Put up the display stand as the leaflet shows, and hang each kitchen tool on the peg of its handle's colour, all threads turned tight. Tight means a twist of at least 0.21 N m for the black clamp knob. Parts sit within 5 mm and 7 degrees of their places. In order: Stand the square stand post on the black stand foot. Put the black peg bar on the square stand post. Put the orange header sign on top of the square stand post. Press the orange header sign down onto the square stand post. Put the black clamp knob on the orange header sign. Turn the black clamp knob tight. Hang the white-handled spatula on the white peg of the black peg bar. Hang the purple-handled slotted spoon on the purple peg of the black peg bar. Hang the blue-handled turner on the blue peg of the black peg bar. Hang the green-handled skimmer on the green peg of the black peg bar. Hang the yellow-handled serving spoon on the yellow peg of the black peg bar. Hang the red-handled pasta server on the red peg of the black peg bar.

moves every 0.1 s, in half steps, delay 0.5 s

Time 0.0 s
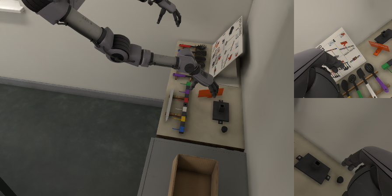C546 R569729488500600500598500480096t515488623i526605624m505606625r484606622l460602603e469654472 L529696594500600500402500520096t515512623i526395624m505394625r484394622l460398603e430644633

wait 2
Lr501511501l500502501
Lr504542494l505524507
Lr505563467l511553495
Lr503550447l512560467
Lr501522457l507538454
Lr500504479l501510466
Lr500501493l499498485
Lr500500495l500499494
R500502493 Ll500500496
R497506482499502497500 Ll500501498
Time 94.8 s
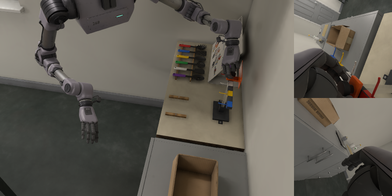C546 R429755438483585451552465422096t515488623i526605624m505606625r484606622l460602603e362710534 L603712500542589485535499594032t515476624i523429625m505428625r489460560l473462555e558686599

L501500503501512498500t501493499i500504499m500504499
L505500508501564498500t503476493i499512497m500510496r500500497l500500498
L504502509503592499500t504463485i499518494m500515493
L499502509502602501500t504461481i498521492m500519491r500500497l500500497
L500502507501604503500t504461482i498522492m500520491r500500497
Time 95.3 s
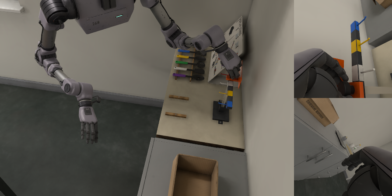C546 R429755437483585450552465422096t515488623i526605624m505606625r484606622l460602603e362710534 L603712499542589517460501592028t515475624i522432626m505431626r489460566l473462560e537709571

L505502508500602504500l500500498
L507500507500598504500t504463483r500500497l500500498
L508500505498604503500t504465484i498519493m500518492r500500497l500500498
L506500502498604503500t503468487i499518494m500516493l500500498
L501498498499566502500t503471489i499516495m500515494r500499497l500499498
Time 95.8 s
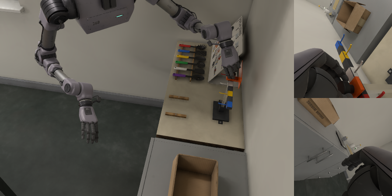C546 R429755438483585451552465422096t515488623i526605624m505606625r484606622l460602603e362710534 L603712500543589484538498593023t515471624i522434625m505433625r489460562l473462557e558686599

L497498498499524502500t502472489l500499498
Lt502473490i499515495m500514494l500499498
L500500500t502475491i499515496r500499499l500499498
Li499514496m500514495
Lr500499499l500499499
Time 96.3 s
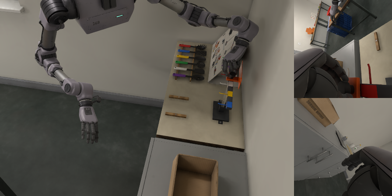C546 R429755437483585450552465422096t515488623i526605624m505606625r484606622l460602603e362710534 L604712499515589457595500533023t515471624i522434625m505433625r488459557l473462553e566682582

Lt501481494i499511497m500510496
Lt500493499i500504499m500504499
L500500500500492500500t500501500i500499500m500500499r500501501l500501501
L498500499503454499500m500499500
L496502500503412499500i500499500
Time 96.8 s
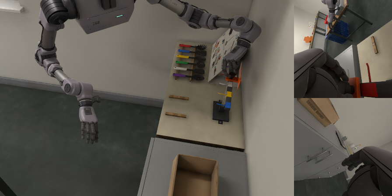C546 R429755438483585451552465422096t515488623i526605624m505606625r484606622l460602603e362710534 L604712500515589457595500532024t515471624i522434625m505432626r488458556l472460551e566682581

L492502497498398499500t501500500i500499500m500499500
L493500493497402498500t500503500i500497500m500498500
L494498491496404500500t500507500i501494500m500495499r500501502l500501502
L495498490496400500500t500506500i500496500r500501505l500501504
L498498492498398499500t500503500m500498500r500501506l500501505
L499498490499392497500t500499500i500502500r500501507l500501506
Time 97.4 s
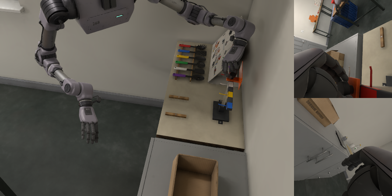C546 R429755438483585451552465422096t515488623i526605624m505606625r484606622l460602603e362710534 L604712500532590470571498570028t515473624i522432626m505429626r488458557l472461552e563681598

L497498493501418498500m500504500
L495498497501462498500t500493499i500504499m500502499r500500502l500500502
Lt500499500i500503500m500501500r500500501
Lt500497500i500505500m500503500
Lt500498500i500499500m500504500
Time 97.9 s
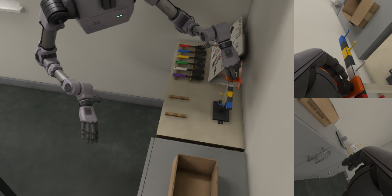C546 R429755438483585451552465422096t515488623i526605624m505606625r484606622l460602603e362710534 L604712499544590506485501599038t515479624i523427626m505425625r489460562l473462556e542706579

Lt500497500i500499500m500505500
Lt500497500m500504500
Lt500494499i500505499m500503499
L500500500500520500500t502482495i499511498m500508497r500500498l500500498
L501500503500548500500t503472489i499516495m500513494r500500497
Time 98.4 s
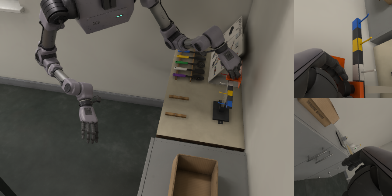C546 R429755438483585451552465422096t515488623i526605624m505606625r484606622l460602603e362710534 L603712499542589518459501591030t515475624i522431626m505429625r489460566l473462559e536710570

L502500508500564500500t503471489m500514494l500500497
L502500508500570500500t503469487i499517494m500516493r500500497
L501500506500570500500t503466485i498519494m500518492r500500497l500500498
L501500506499570502500t503465484m500519492l500500498
L501500506501570503500r500500497l500500498
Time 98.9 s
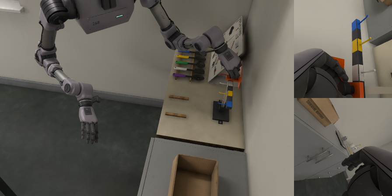C546 R429755437483585451552465422096t515488623i526605624m505606625r484606622l460602603e362710534 L603712499544589511475501597024t516471624i522433625m505432625r489460564l473462558e541707578

L504500505501570503500i498520493l500499498
L503500502499552502500r500499497l500499498
L502500501497524501500
Lt501466484l500499498
Lr500499499
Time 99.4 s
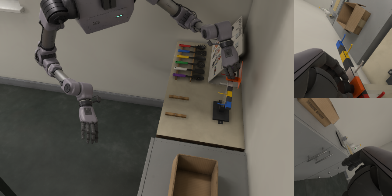C546 R429755438483585451552465422096t515488623i526605624m505606625r484606622l460602603e362710534 L603712500543589486532500595023t516470623i522433625m505432625r489460561l473462555e559685600

hold
L502500501502526501500
L504500505503562499500m500519491r500499499l500499499
L505500503500562500500
L500498500497534501500
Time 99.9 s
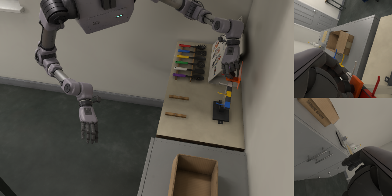C546 R429755438483585451552465422096t515488623i526605624m505606625r484606622l460602603e362710534 L603712500537589473559500581023t517470623i522432625m505432625r488459557l472461552e563680600

hold
hold
Lt499467484r500499500
hold
L501500498500508500500
